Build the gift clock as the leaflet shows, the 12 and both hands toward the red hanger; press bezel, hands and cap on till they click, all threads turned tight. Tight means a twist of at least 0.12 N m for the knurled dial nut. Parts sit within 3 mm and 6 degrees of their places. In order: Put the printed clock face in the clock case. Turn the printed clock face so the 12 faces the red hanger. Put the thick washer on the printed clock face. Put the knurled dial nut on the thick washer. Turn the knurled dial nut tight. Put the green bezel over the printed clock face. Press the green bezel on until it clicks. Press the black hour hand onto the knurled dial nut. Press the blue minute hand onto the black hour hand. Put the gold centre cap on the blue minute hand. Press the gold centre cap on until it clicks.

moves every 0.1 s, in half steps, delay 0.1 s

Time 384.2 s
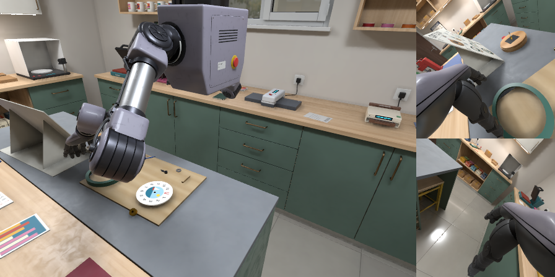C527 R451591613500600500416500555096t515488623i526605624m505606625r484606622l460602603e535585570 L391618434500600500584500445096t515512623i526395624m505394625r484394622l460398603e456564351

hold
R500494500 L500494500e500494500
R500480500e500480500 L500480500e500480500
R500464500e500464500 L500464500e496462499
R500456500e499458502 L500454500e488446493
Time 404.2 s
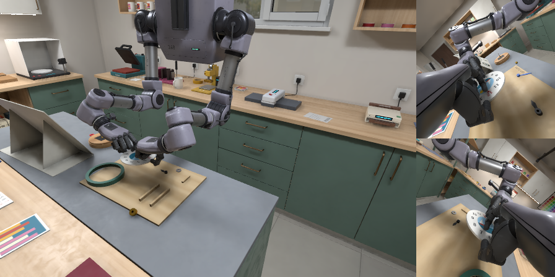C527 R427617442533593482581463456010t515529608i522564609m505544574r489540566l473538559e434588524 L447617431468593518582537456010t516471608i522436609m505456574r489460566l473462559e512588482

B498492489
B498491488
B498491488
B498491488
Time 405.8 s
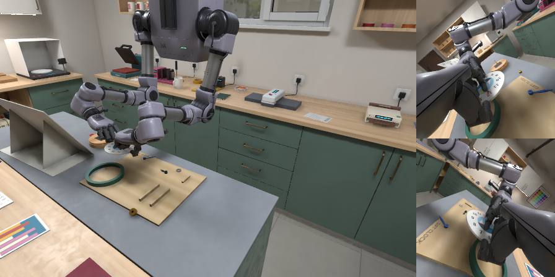C527 R406617461530593478575463445010t516529609i522564609m505544574r489540566l473538559e424588542 L424617447470593522575537445010t515471608i522436609m505456574r489460566l473462559e496588489

B500500499
Lt502493498 B499499498
B499497496
B499495494
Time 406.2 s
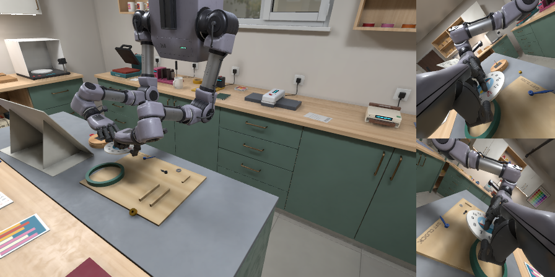C527 R405617462530593478574463445010t515529609i522564609m505544574r489540566l473538559e423588542 L424617448470593522575537445010t515471608i522436609m505456574r489460566l473462559e496588489

Lt501493498 B499494492
Rt501507498 B498493490
B498492489
Rt502507498 B498491488
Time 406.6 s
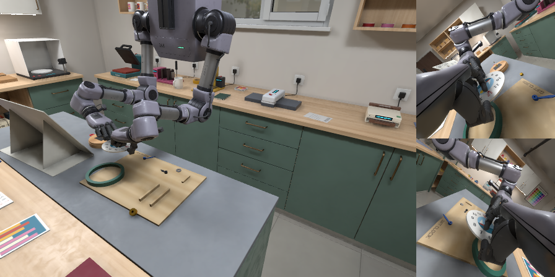C527 R401617466530593477573463443010t515529608i522564609m505544574r489540566l473538559e422588545 L419617452471593523573537443010t516471608i522436609m505456574r489460566l473462559e493588491

B498491488
B497491487
B497490486
B498490486
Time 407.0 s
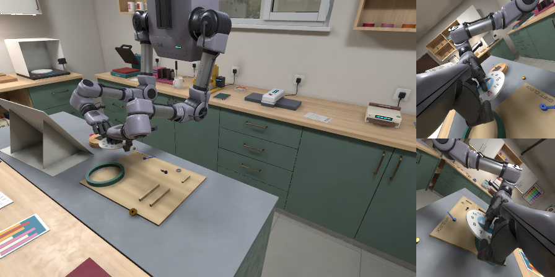C527 R396617472529593476571463440010t516529609i522564609m505544574r489540566l473538559e420588551 L414617457472593524571537440010t516471608i522436609m505456574r489460566l473462559e488588493

Lt500493498 B498490487
B498490487
Rt500507498 B498491488
B498492489
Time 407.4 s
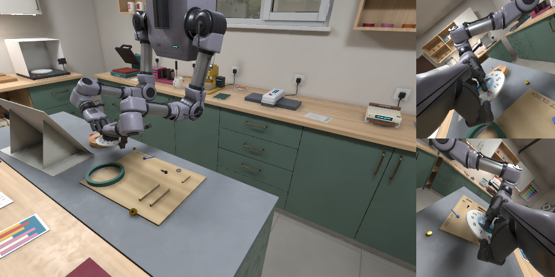C527 R390617479528593475568463437010t516529608i522564609m505544574r489540566l473538559e417588556 L407617463473593525569537437010t515471608i522436609m505456574r489460566l473462559e484588496

B498493490
B498494492
B499495493
Rt501506498 B499496495
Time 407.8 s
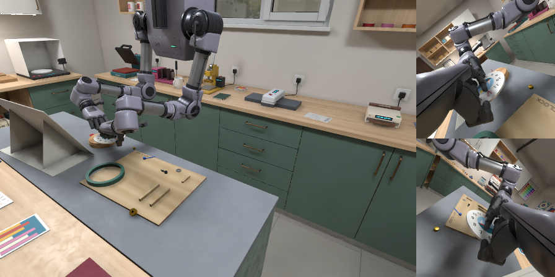C527 R387617483527593474567463435010t515529608i522564609m505544574r489540566l473538559e416588561 L404617467474593526567537435010t515471608i522436609m505456574r489460566l473462559e480588499

B499498497
hold
B500499499
B500498497
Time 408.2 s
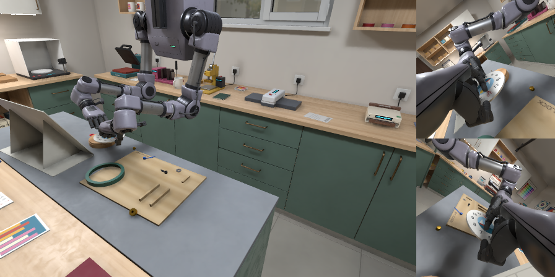C527 R386617485527593474566463435010t515528608i522564609m505544574r489540566l473538559e416588562 L402617469474593526566537435010t515471608i522436609m505456574r489460566l473462559e479588499

Lt501494498 B500497495
B499495494
B498494492
B498493490
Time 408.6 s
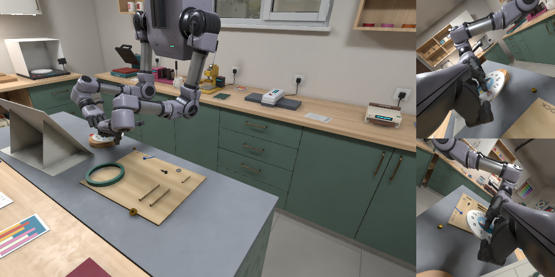C527 R384617488526593473565463434010t515528608i522564609m505544574r489540566l473538559e415588564 L400617471474593526565537434010t515472608i522436609m505456574r489460566l473462559e478588500

Lt502493499 B498492489
B498491489
Rt501507498 B498491488
B498491487
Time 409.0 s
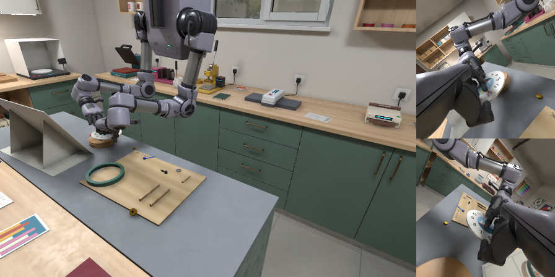C527 R380617494525593473562463431010t515528608i522564609m505544574r489540566l473538559e414588569 L396617477475593527563537431011t516472609i522436609m505456574r489460566l473462559e474588503

B498490486
B497490486
Lt500493498 B497490487
B498491488
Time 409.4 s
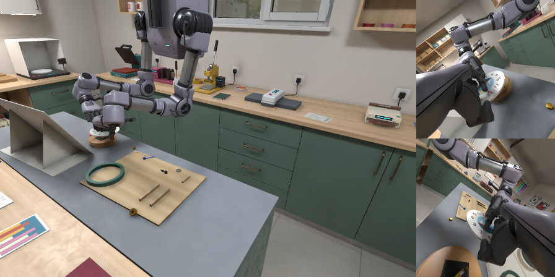C527 R375617502524593472560463429010t515528608i522564609m505544574r489540566l473538559e412588575 L390617484476593528560537429011t516472609i522436609m505456574r489460566l473462559e470588507

B498492488
B498493489
B498493491
B499494492
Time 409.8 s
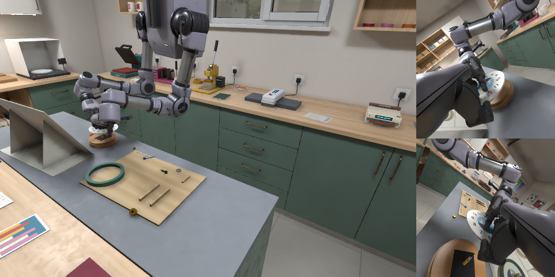C527 R372617508523593471557463427010t515528608i522564609m505544574r489540566l473538559e411588580 L386617489477593529557537427010t515472608i522436609m505456574r489460566l473462559e466588510

B499495494
Rt501507498 B499497496
B500498498
B500499498
